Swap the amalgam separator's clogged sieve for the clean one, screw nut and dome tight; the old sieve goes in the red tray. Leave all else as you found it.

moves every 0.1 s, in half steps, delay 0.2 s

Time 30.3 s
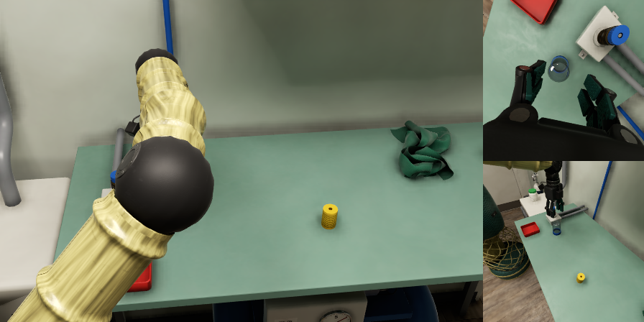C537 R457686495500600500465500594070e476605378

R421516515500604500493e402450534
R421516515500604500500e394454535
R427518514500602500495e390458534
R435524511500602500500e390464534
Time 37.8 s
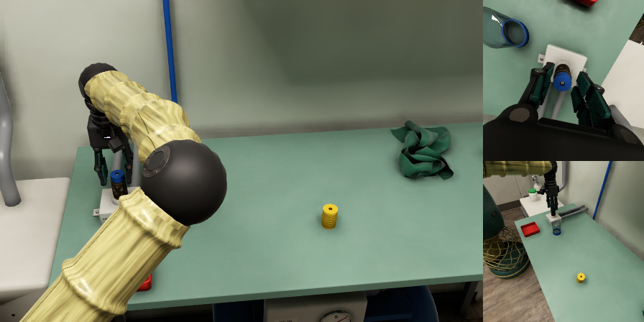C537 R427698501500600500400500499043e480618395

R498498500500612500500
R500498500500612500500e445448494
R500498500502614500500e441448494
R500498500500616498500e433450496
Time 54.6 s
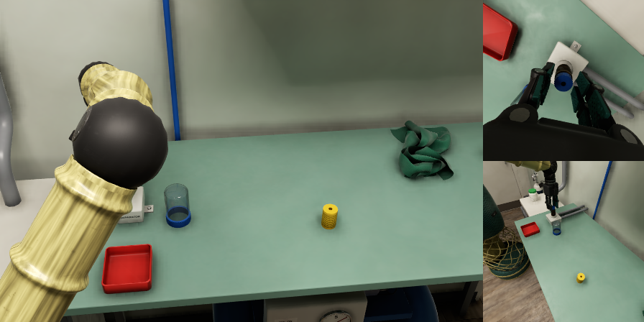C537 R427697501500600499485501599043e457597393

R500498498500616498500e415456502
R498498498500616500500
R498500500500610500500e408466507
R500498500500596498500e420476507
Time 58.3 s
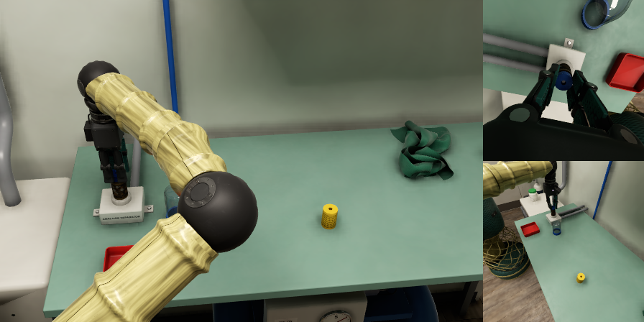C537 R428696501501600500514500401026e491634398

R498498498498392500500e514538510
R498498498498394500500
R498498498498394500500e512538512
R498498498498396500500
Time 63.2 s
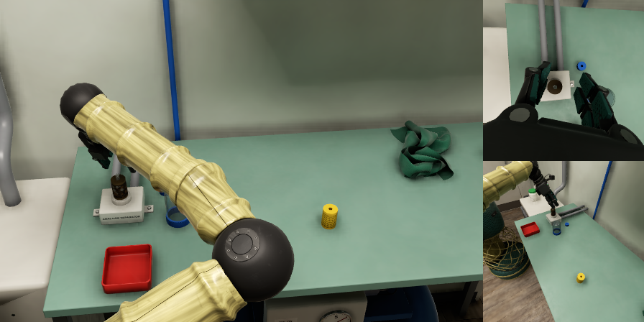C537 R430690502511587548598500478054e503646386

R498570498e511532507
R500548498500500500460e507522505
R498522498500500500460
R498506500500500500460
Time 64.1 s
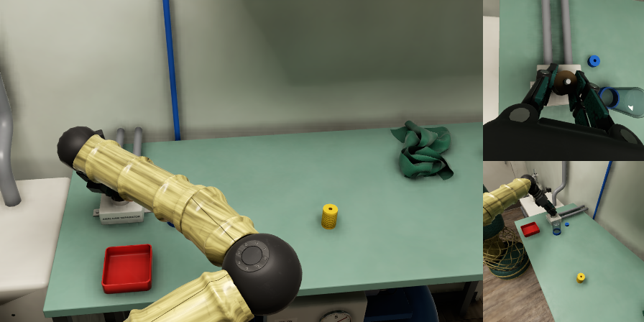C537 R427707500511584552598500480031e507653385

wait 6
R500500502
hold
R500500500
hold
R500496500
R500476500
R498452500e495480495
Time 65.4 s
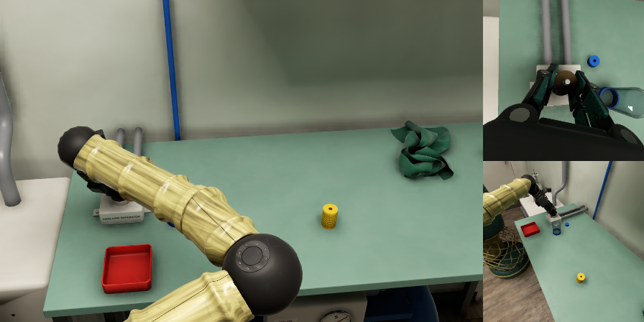C537 R428707500511585552598500480031e507653385

R498422500e491468491
R500406498e488462488
R504416483498498500500e495468477
R507442467500496500500e507482463
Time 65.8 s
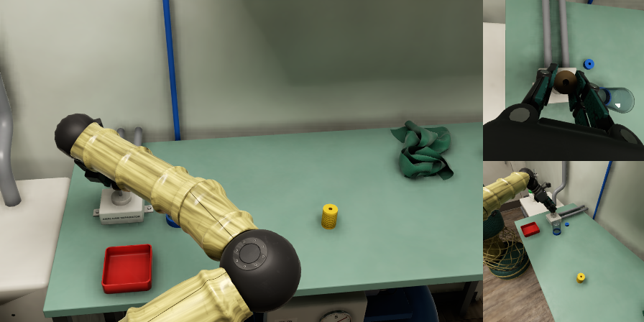C537 R428694500511584552598500480031e505646383

R514486441500494500500e522506444
R517522423500490500500e534526428
R520544412500488500500e539538418
R521552408498488500500e540544411
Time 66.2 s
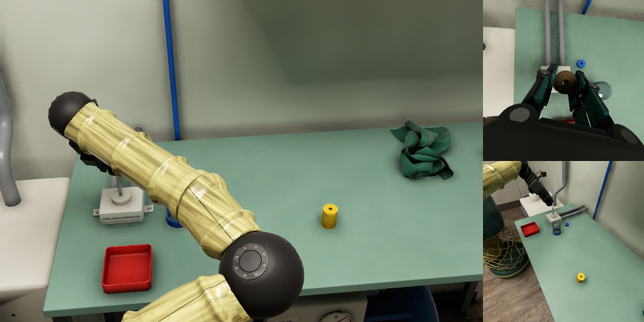C537 R429685493510585552598500482031e507645376

R521556406498488500500e535550408
R521558406498490500500e532550402
R521556408498490502500e526554401
R520550414498490500500e521550404
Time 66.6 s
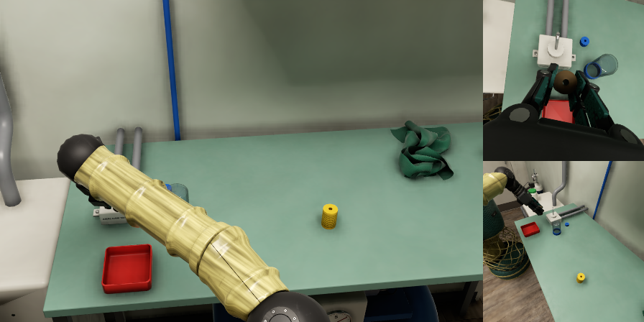C537 R435697470505584554600499492031e517657351

R515540433498492500500e513540423
R508528456498494500500
R503516479
hold
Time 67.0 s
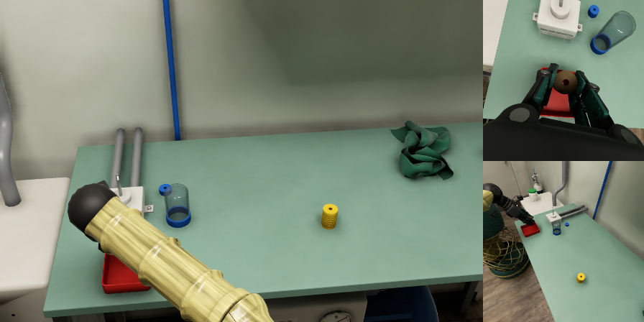C537 R439706455501584554600500498031e520665336

hold
hold
R498512500
R498528500
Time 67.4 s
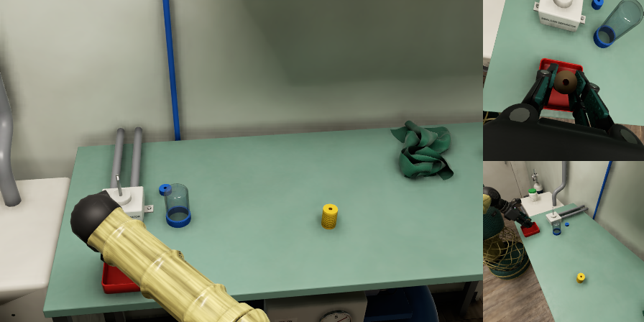C537 R439708452500585553600500500031e520666333

R498538500
R500540500
R500532500
R498520502
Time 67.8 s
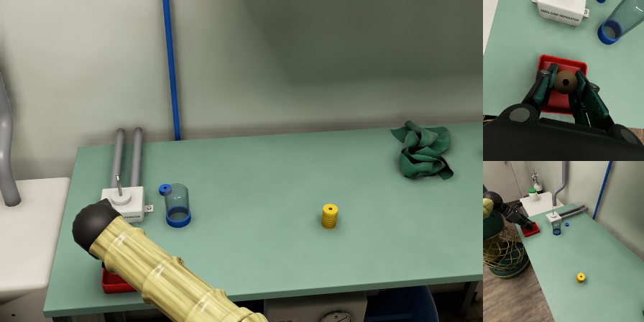C537 R439716452500585553600500500031e521669333

R498510500
hold
hold
hold
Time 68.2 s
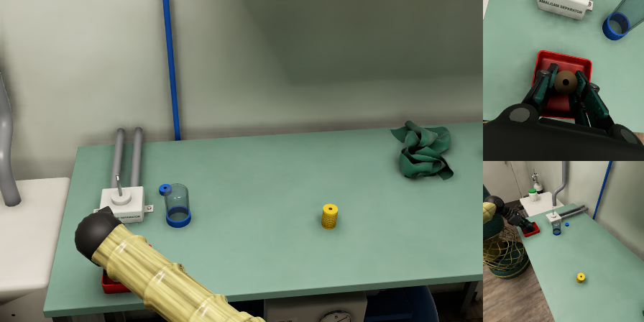C537 R439719452500585553600500500031e521670334

R500500500500500500515
hold
R498498500
hold
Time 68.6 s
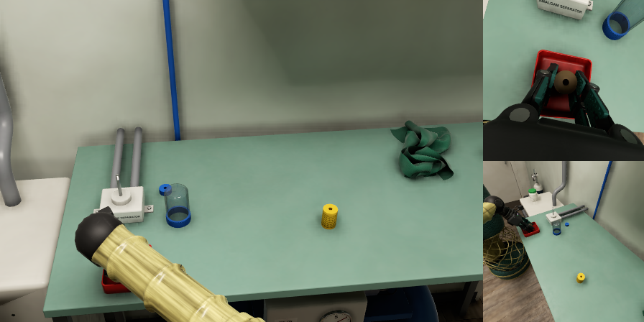C537 R439719452500585553600500500045e521670333

R498496502e504508499
R500476500
R502452500
R505424503
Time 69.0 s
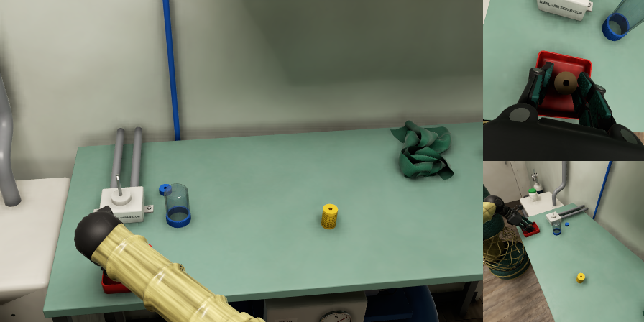C537 R439717452500585553600500500046e521670333

R515410508500504500500e493468493
R543426516500510500500e495482491
R572454524498516500503e498496486
R593482531498520500500e500506486
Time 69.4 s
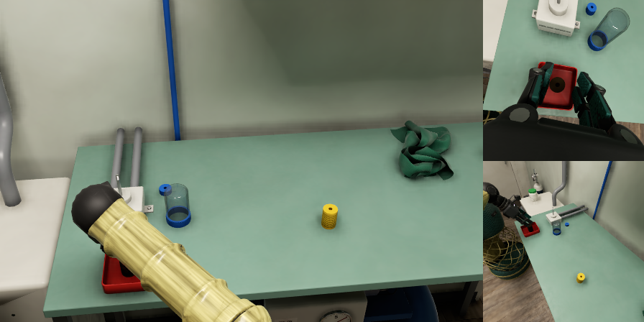C537 R444700454502585553600500496046e520664331

R604502536498522498500e503512490
R608510537498522498500e503514493
R608512535500524498504e503516495
R608510535501524496500e502510500
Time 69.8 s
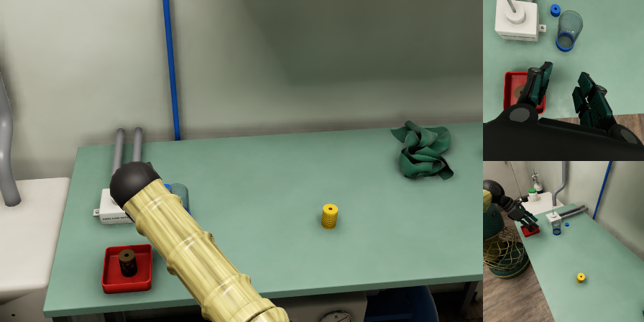C537 R466698461510586550598500481049e520666329

R608510535501524496500e503510504
R608510537502524498500e503508506
R610510537502524498503e502506512
R608510535501524496500e502506516
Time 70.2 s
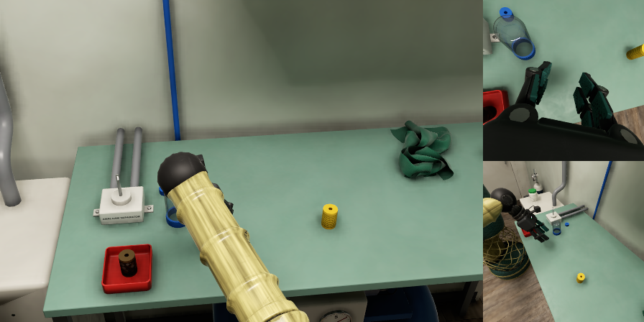C537 R487700468518586548594499466053e520668329

R608510535503524495500e503506518
R606510537503522495500e503504518
R608510537505522495504e501502522
R608510537505524495500e502506526
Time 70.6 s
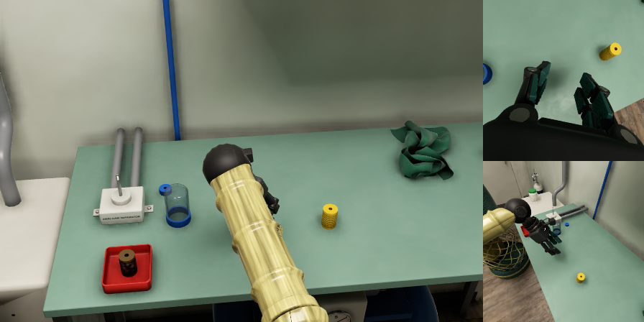C537 R514702477528585545586499449056e521670334

R608510535505524495500
R604510536505522495500
R598508532505520495500
R576506525505516495500e500506528
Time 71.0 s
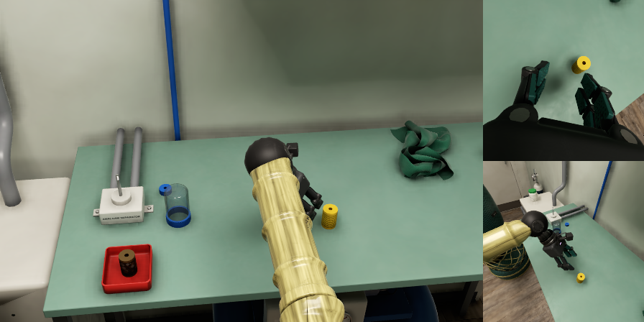C537 R535704484536583543577499436060e521670338

R549504517505512495503
R523502509
hold
hold
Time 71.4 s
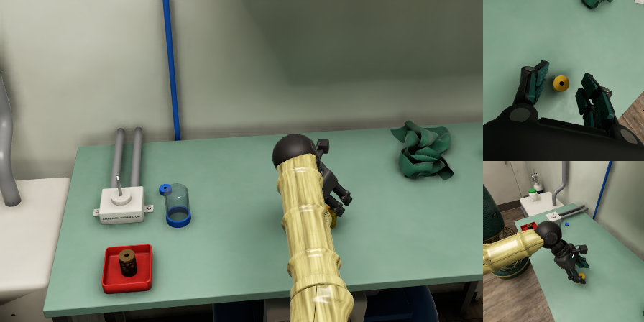C537 R550705488542581541570500428063e521671345

hold
hold
hold
hold
hold
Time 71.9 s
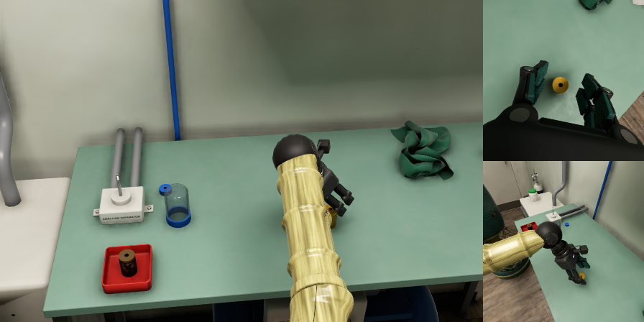C537 R550705489543580541570500428063e521671345

R498498500
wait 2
R498514502
R500532502
R500546502
R502552502e504520499
R500546502e504522501
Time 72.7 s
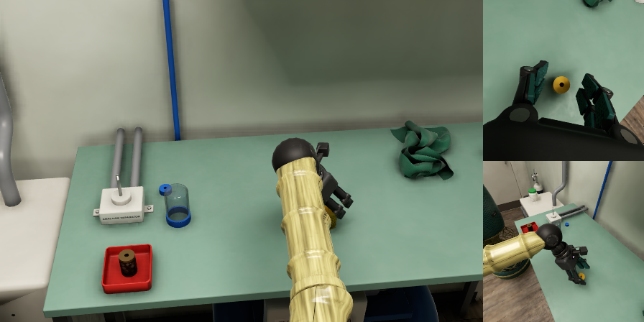C537 R550710489543580541570500428063e521672345

R500534500
R500516500
hold
hold
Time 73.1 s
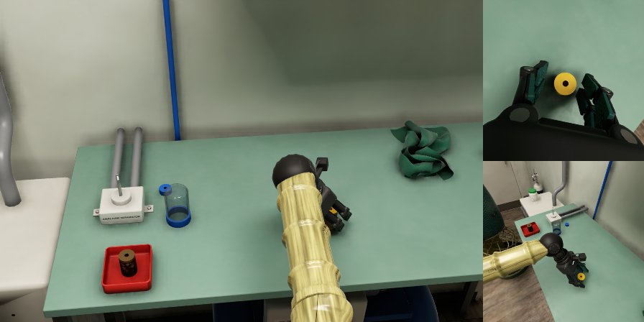C537 R550719489543580541569500428063e522675345

R498498500500500500460
R498498500500500500460
R498498500500500500460
R498500500500500500465
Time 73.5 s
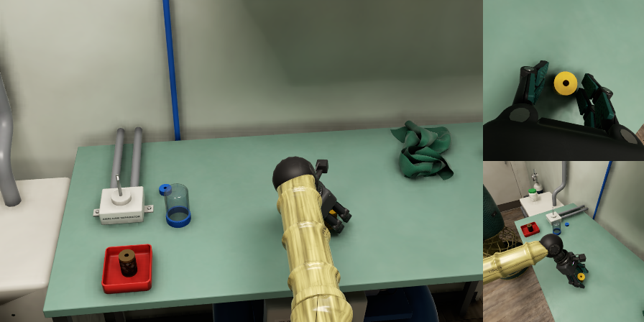C537 R550719489543580541569500428047e522675345

hold
hold
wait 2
R498478500
R494454501
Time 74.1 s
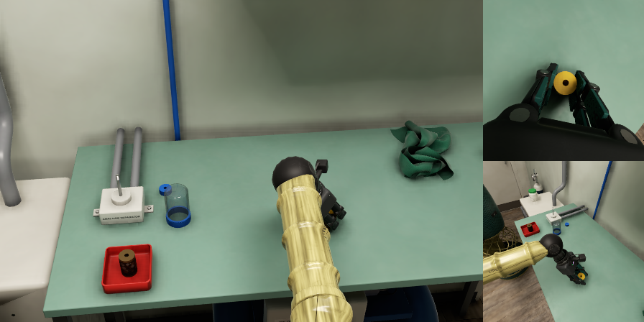C537 R550719489543580541569500428032e522675345

R480428501498498500500e496480501
R460416500498496500500
R434426501498492502500
R413444502498488500500
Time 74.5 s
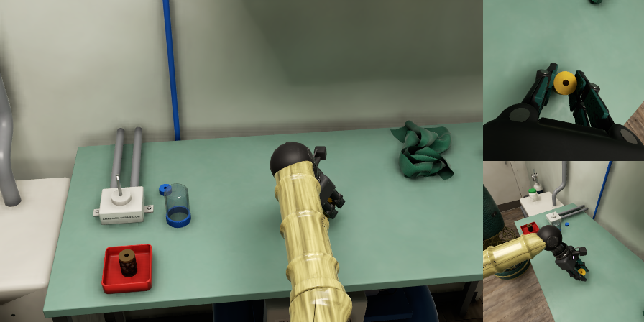C537 R546706489542581542571500429032e521671345

R401466502498486500500e496484503
R393482501498486502500e498494502
R391490501498486502500e498492502
R391490501498484502500e497488508
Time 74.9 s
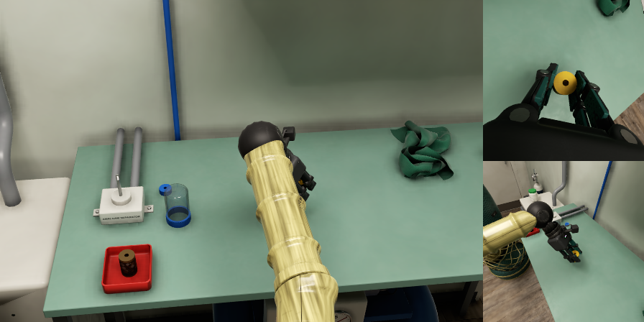C537 R528697489538581544576499435032e520666345

R391490501498484502500e496486513
R391490501498484502500e496486513
R391490501498484502500e495486519
R389488502500486502500e493484523
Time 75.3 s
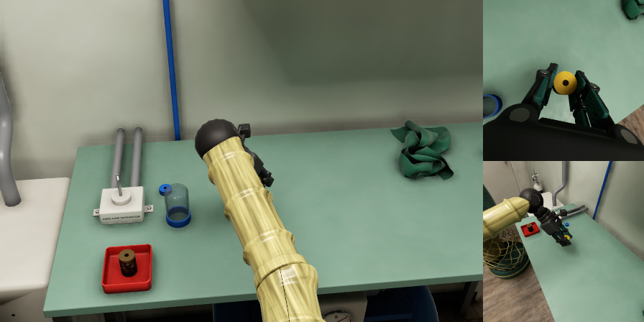C537 R505695489532582548583499444032e519664346

R389490502500486502500e492482527
R391490501500484500500e492482529
R391490501500484500500e491482534
R391490501500484502500e487478536
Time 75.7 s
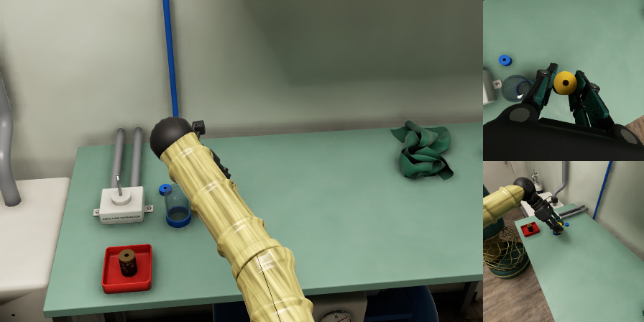C537 R478693489526582551589500455032e517659353

R391488501500484502500e485476538
R391488501500484500500e484474543
R391490501502486500500e482476547
R393490503502486502500e481476547
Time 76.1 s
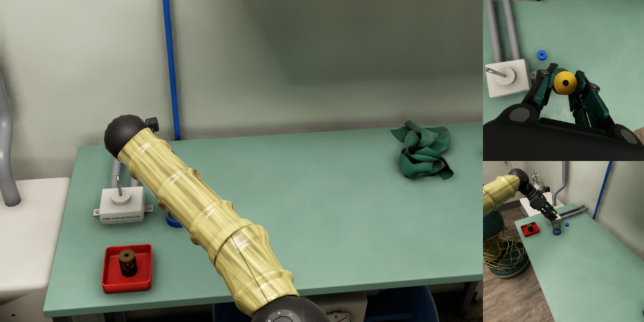C537 R457691489520582554594500465032e515655359

R397490501502486502500e479476548
R403490500502486500500e478476546
R425492501502488500500e481482537
R452494501500492500500e489490524
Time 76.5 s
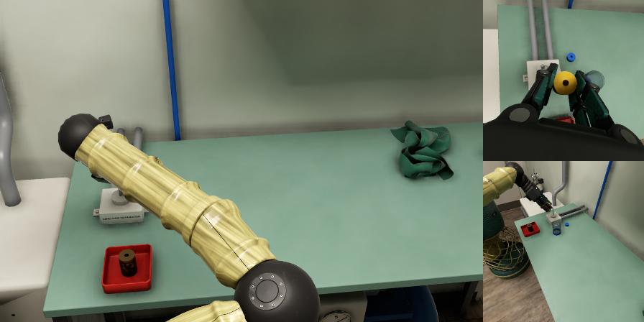C537 R434689489515581557597500474032e511650370

R478498499
R492500501
hold
hold
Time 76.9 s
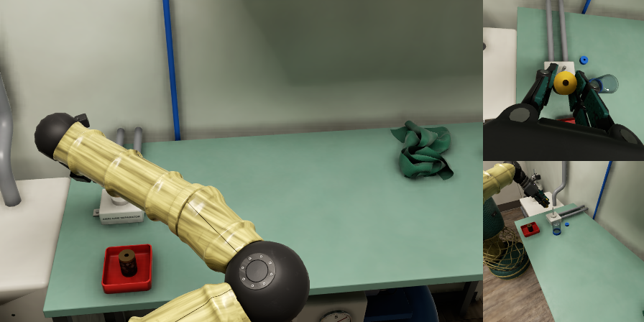C537 R425688489513581558598500479032e508647376

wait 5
R500500498
hold
R500500500
hold
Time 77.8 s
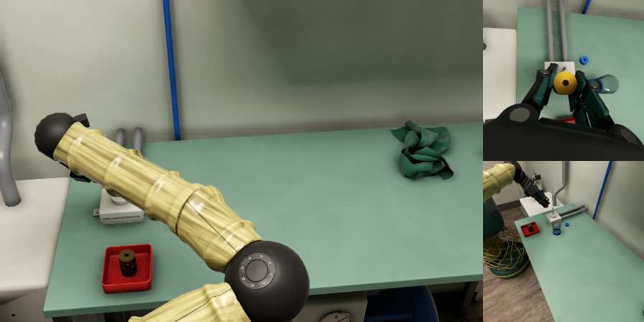C537 R425688489512581558598500479032e508647376

hold
R505500518
R509502535
R511504547
R509504547e496510527
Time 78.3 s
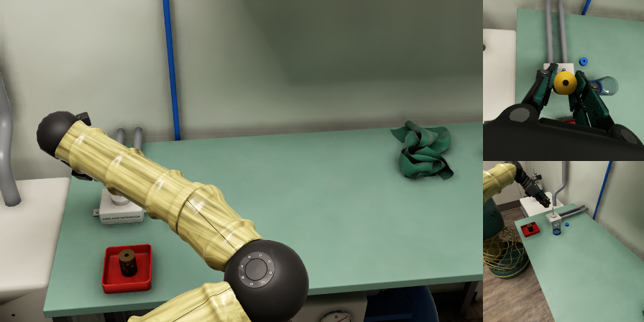C537 R426688492512581558598500479032e508647377

R505508534
R502516516502500500500
R501516504
R500514500
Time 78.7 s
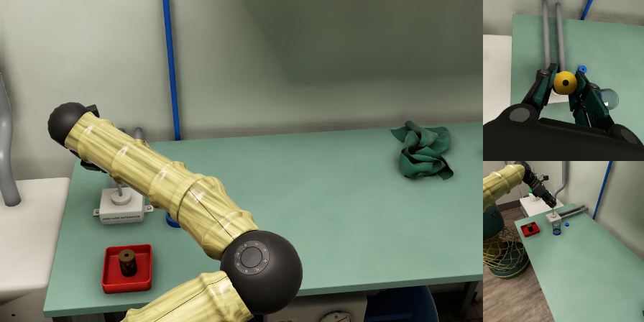C537 R428690500512581557598500479032e506648382

hold
hold
hold
R498518500
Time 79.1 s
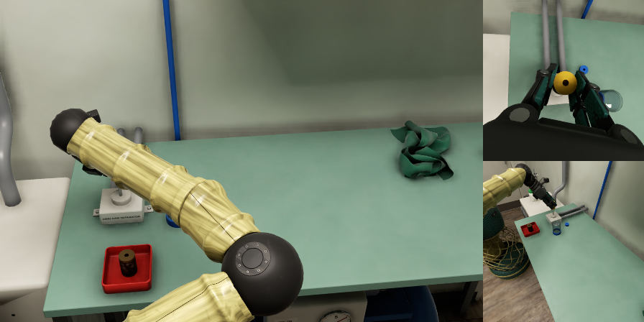C537 R428692501512580558598500479032e506649382

R498540500e507520505
R500552500e509528507
R500554498e507524505
R498542498e505520505
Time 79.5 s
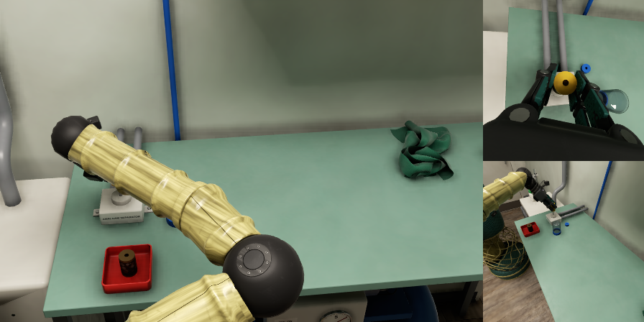C537 R428698501512580558598500479032e507651383

R498530500
R500516500
hold
hold
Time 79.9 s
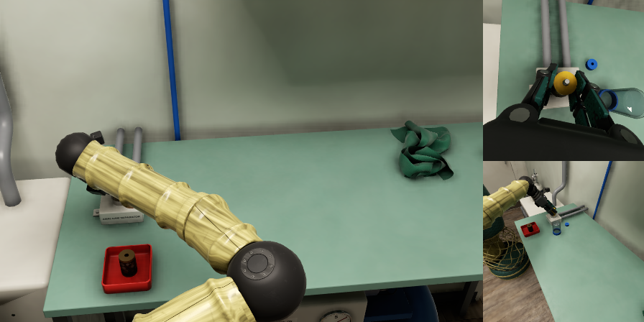C537 R428706500512580558598500479032e508656384

R500500500500500500520
hold
hold
hold
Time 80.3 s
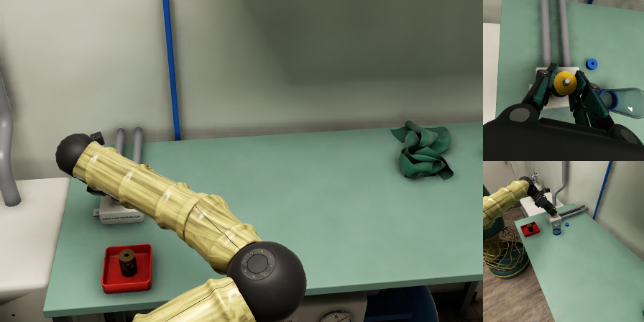C537 R428707500512580558598500479046e508656384

R498496500
R498478500
R500454502
R503430504496500501500e493472493
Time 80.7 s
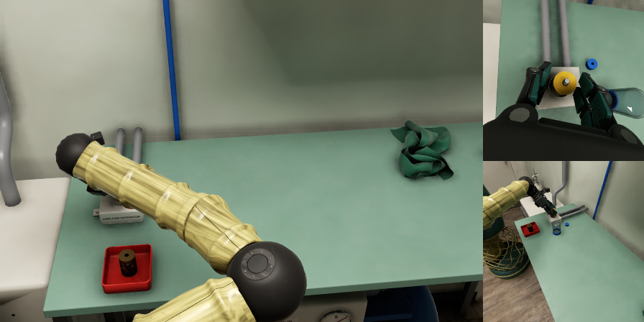C537 R428705500512580558598500479052e508655384

R509418507492502503500e490472497
R525436521483504507500e485476510
R541468534469506508503e482486529
R559504548455508512500e477500552
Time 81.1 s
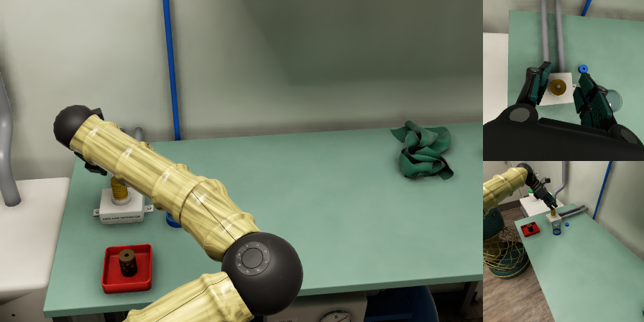C537 R430691502512583554598501478052e506650383

R571532557448510516500e472514571
R571550557447512514500e469524579
R562564550453512511500e467532581
R544580536467510507500e479538562
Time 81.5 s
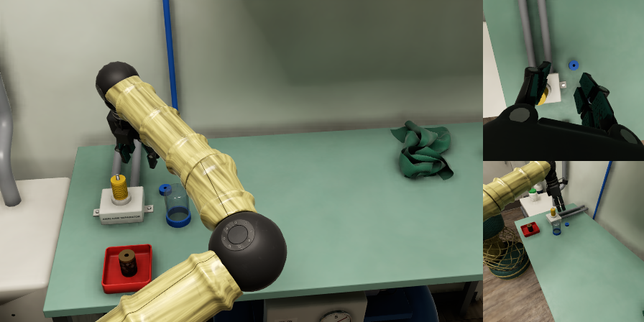C537 R445694514503598518596502471055e500651398

R525588521482508503500e491540538
R511574507492508499500e500532516
R502550502
R500524500
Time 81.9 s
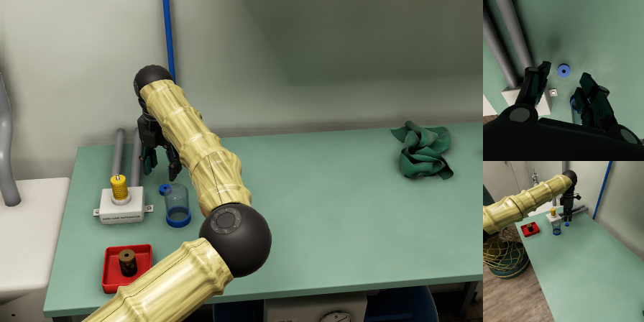C537 R452712519499600500593500464055e497659408

hold
hold
hold
hold
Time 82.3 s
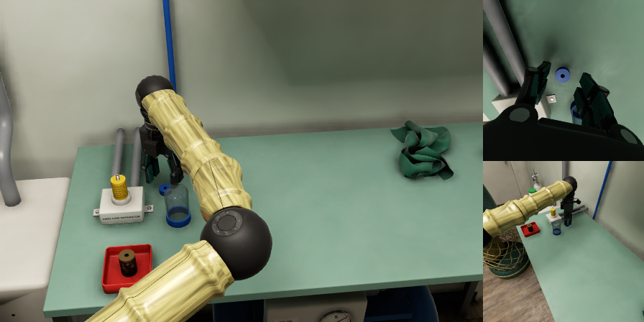C537 R452715519500600500593500464055e497660408

R498518498
R497534496
R498540498
R498532498e506520501
R498518498
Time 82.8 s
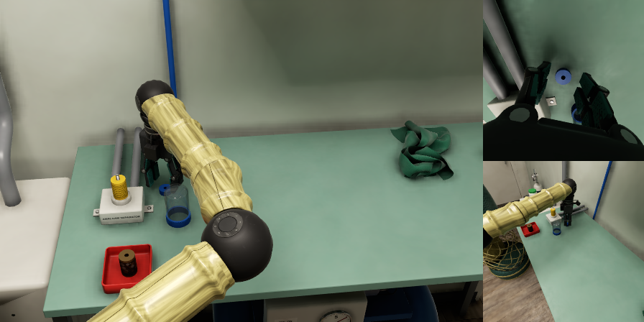C537 R451719519500600500593500464055e498661408

hold
hold
R498500500500500500460
R498500500500500500460
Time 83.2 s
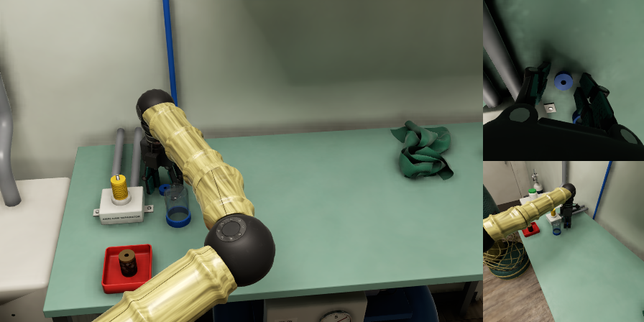C537 R451723519500600500593500463055e498664408

R500500500500500500460
R500500500500500500469
hold
hold
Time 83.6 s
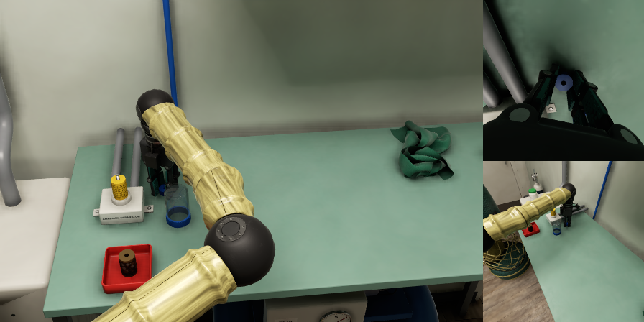C537 R451723519500600500593500463026e498664408

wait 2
R498478500500494500500
R498452500500484500500
R498422498500474500500e493472495
R497404496500466500500e491468495
R488398488500458500500e491464493
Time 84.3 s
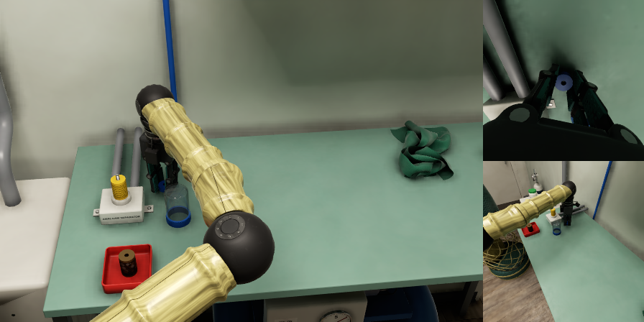C537 R451716519500600500596500471026e498660407

R474402473500452500500e494464489
R455426454500450500500e501470480
R438452436498450500500e507480477
R431480429498454500500e511492476
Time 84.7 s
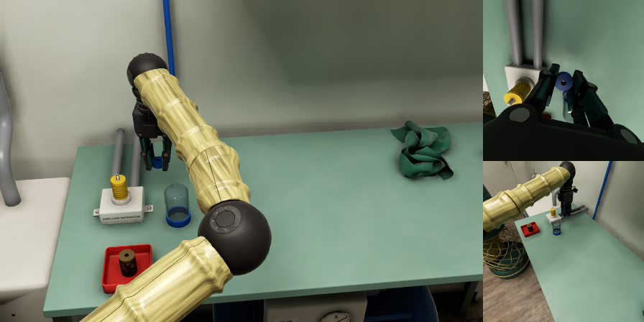C537 R447695514500600501600500504026e497653404

R432498431498462500500e511498480
R446506447498474500500e510504486
R465506465498482502500
R483506482
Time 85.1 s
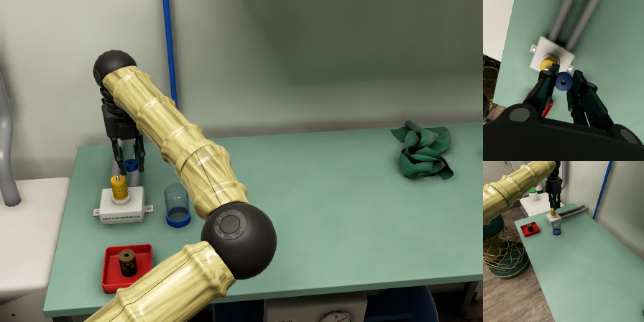C537 R433691499501600501593499536026e499651400

R495502495
hold
hold
hold
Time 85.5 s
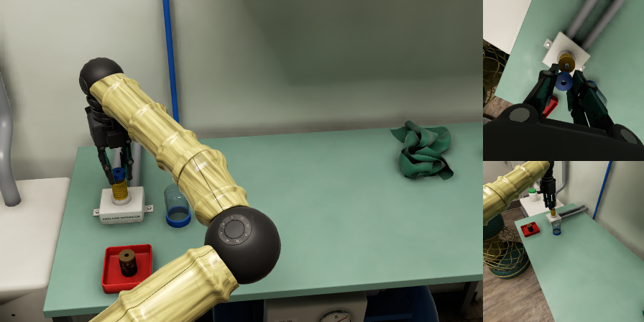C537 R430692496500600500591500541026e500652399

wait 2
R492502515
R486506528
R488514526500500498500
R494520513
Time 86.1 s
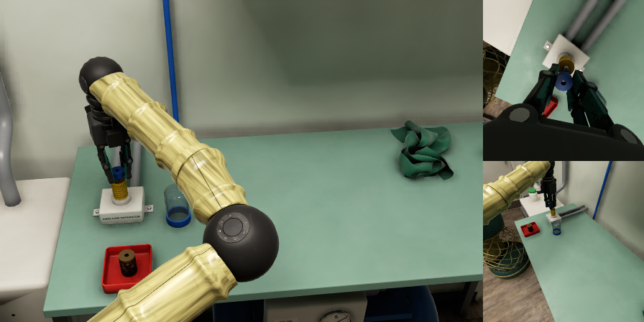C537 R428692499499600500591501541026e498652402

R499520504
R500520502
hold
R500506500
